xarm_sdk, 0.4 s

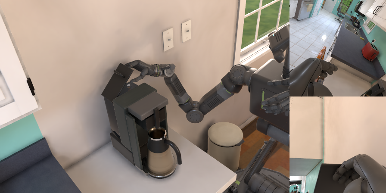R 510 -513 412, 97 17 -17, 23 -52 82, 29, tips 15 25 124, 22 68 125, 4 69 125, -12 69 122, -27 71 110. L 323 61 500, 35 -83 -43, -90 -42 8, 96, tips 15 12 123, 21 -106 124, 4 -106 125, -13 -107 122, -28 -104 102. Camera 1113 455 1115, -46 -66 -59, -77 63 -10
right.set_servo_cartesian([510.4, -513.5, 411.9, 101.4, -32.7, 93.8])
right.set_gripper_position(255)
right.move_thumb(15.0, 24.6, 124.0)
right.move_index(21.5, 68.1, 125.3)
right.move_middle(4.2, 68.8, 124.9)
right.move_ring(-12.2, 69.5, 121.8)
right.move_little(-27.2, 70.8, 109.5)
left.set_servo_cartesian([322.6, 60.7, 499.6, 169.8, -63.8, -55.7])
left.set_gripper_position(850)
left.move_thumb(15.0, 12.0, 123.1)
left.move_index(21.1, -105.6, 124.2)
left.move_middle(4.0, -106.2, 125.3)
left.move_ring(-12.6, -106.9, 121.5)
left.move_little(-28.2, -104.4, 102.2)

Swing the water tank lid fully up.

right.set_servo_cartesian([567.6, -509.0, 459.9, 105.4, -37.4, 98.3])
right.set_gripper_position(256)
right.move_thumb(15.2, 24.7, 124.0)
right.move_index(20.5, 69.1, 125.3)
right.move_middle(3.5, 68.7, 124.7)
right.move_ring(-12.2, 69.7, 121.8)
right.move_little(-27.2, 71.0, 109.5)
left.set_servo_cartesian([322.7, 60.8, 499.6, 169.7, -63.8, -55.6])
